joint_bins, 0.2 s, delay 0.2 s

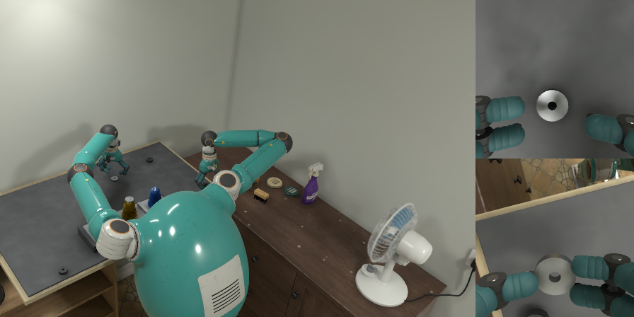R joints 128 115 -103 140 -69 88 149, 268 -337 65, -16 3 -99, 20 98 0, 22, tips 0 -21 129, 12 20 131, -12 18 130. L joints 115 22 -77 52 -84 81 -90, 608 -70 49, 10 -14 -98, -82 -58 0, 42, tips 0 30 129, 12 -29 130, -12 -29 130. Torso joints 430. Base. Camera -915 769 1323, 57 -61 -56, -67 -73 11

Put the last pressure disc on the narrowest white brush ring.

144 88 132 120 147 122 120 16 128 128 128 128 128 128 128 128 128 128 128 128 128 128 128 128 86 128 128 128 128 128 128 128 128 128 128 128 128 128
